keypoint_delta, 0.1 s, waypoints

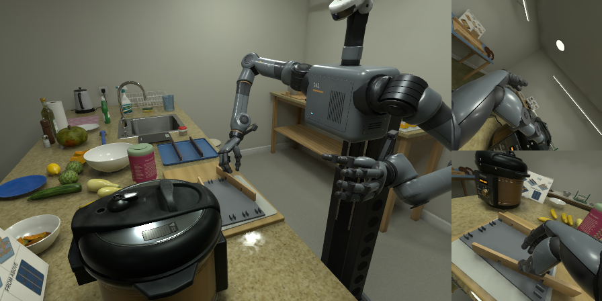R 20 485 953, 17 91 -38, -83 -7 -56, 23, tips 16 27 124, 25 67 125, 6 67 125, -13 40 66. L 229 247 483, -98 -17 7, 6 6 100, 96, tips 17 13 122, 29 -106 123, 6 -107 125, -18 -107 121. Base. Camera 598, -1 39 92, 100 2 0

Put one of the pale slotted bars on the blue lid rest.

R501523499496499498503500503t500500500i500500500m500500500r500500500 L499500500 B500500500
